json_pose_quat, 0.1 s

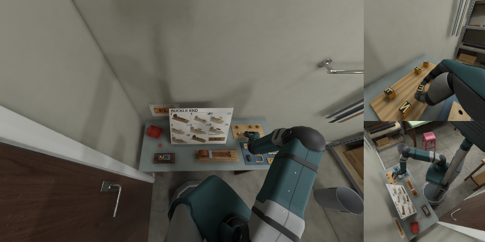R 611 257 44, 19 59 -79, 95 -30 0, 9, tips 15 29 124, 15 63 125, 6 44 70. Base. Head 55 60. Camera -21 228 904, 29 41 -87, 82 -57 0
{"arm": {"position": [0.611, 0.257, 0.044], "rotation": [0.192, -0.763, -0.558, -0.263], "gripper": 0.009, "thumb": [0.015, 0.029, 0.124], "index": [0.015, 0.063, 0.125], "middle": [0.006, 0.044, 0.070]}, "base": [0.000, 0.000, 0.000], "head": [0.961, 1.047]}

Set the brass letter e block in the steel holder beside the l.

{"arm": {"position": [0.611, 0.257, 0.061], "rotation": [0.192, -0.763, -0.559, -0.264], "gripper": 0.000, "thumb": [0.015, 0.034, 0.123], "index": [0.015, 0.060, 0.125]}, "head": [0.959, 1.047]}
